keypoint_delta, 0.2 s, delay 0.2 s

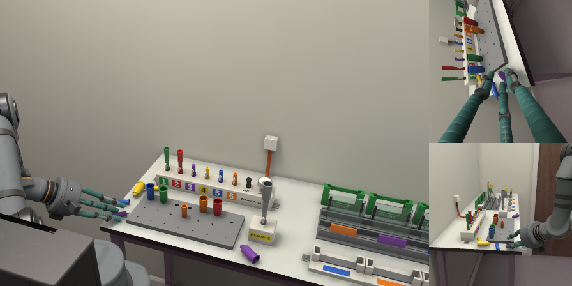R -280 795 949, 77 56 32, 7 42 -91, 31. Base. Camera 1641, 1 50 87, 100 -2 0

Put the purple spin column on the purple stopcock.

R500502500501505492499497510
